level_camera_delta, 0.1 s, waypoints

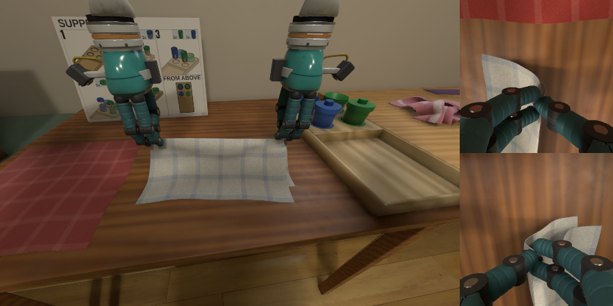R 112 168 283, -1 100 0, 8 0 -100, 0, tips 0 -7 145, 12 5 147, -12 -1 146. L -152 169 264, 1 100 -2, -8 2 100, 0, tips 0 8 146, 12 -4 146, -12 -4 148. Base. Head 0 38. Camera 261, 0 62 79, 100 0 0

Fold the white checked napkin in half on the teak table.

R496542548501501500500t500505498i500495498m500497499 L496542548501500500500t500492497i500504498m500507497 B500500500 E497500
